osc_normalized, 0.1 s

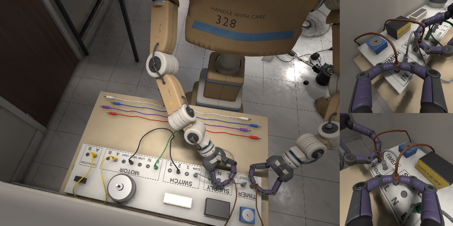R 580 49 68, 49 66 -57, 80 -60 0, 7, tips 0 -12 130, 0 11 131. L 581 133 71, 57 -58 -58, -72 -70 0, 7, tips 0 13 130, 0 -11 131. Base. Camera 743 -113 890, -44 -12 -89, -20 98 -4

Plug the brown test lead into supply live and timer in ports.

[0.000, 0.000, 0.000, 0.000, 0.000, 0.000, 1.00, 0.000, 0.013, -0.010, 0.000, -0.018, -0.015, 0.000, 0.001, -0.002, 0.000, 0.000, 0.000, 1.00, 0.000, 0.000, 0.000, 0.000, 0.000, 0.000, 0.000, 0.000, 0.000]
